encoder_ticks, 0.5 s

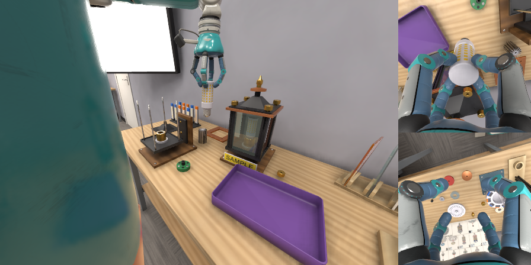R joints 64 94 -32 137 118 -100 26, 274 -328 1151, 1 0 -100, 78 63 0, 60, tips 0 -36 123, 36 0 123, 0 37 123, -37 0 123. L joints 86 96 -80 111 -74 86 162, 389 436 1095, 0 0 -100, -63 77 0, 30, tips 0 21 122, 22 0 122, 0 -23 122, -21 0 122. Torso joints 498. Base. Head 57 24. Camera 126 78 1126, 49 77 -41, 84 -54 0
2774,3119,1688,3610,3394,907,2343,60,0,-36,123,36,0,123,0,37,123,-37,0,123,3027,3144,1137,3312,1203,3030,3886,30,0,21,122,22,0,122,0,-23,122,-21,0,122,498,0,0,2048,2699,2323

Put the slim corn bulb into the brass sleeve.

2774,3119,1688,3610,3394,907,2344,59,0,-35,123,36,0,123,0,37,123,-37,0,123,2998,3300,1151,3228,1230,3081,3827,15,0,-10,101,-20,-1,87,2,19,88,19,-1,89,498,0,0,2048,2699,2323
